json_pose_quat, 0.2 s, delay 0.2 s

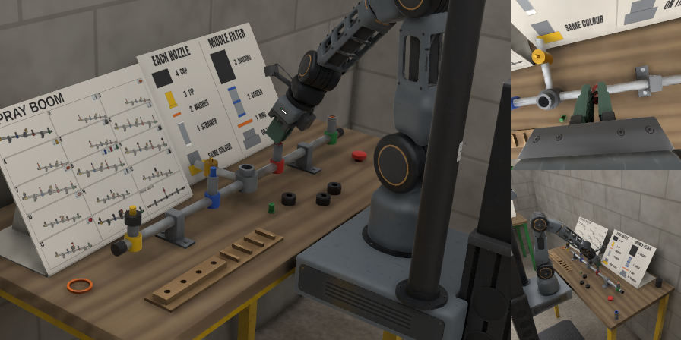R 419 -80 120, 50 0 -87, 0 -100 0, 11. Base. Camera -529 1365 798, 52 -75 -41, -81 -59 5
{"arm": {"position": [0.419, -0.080, 0.120], "rotation": [0.000, -0.966, -0.002, -0.257], "gripper": 0.011}, "base": [0.000, 0.000, 0.000]}

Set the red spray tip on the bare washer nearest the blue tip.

{"arm": {"position": [0.419, -0.080, 0.118], "rotation": [0.001, -0.967, -0.002, -0.253], "gripper": 0.022}}
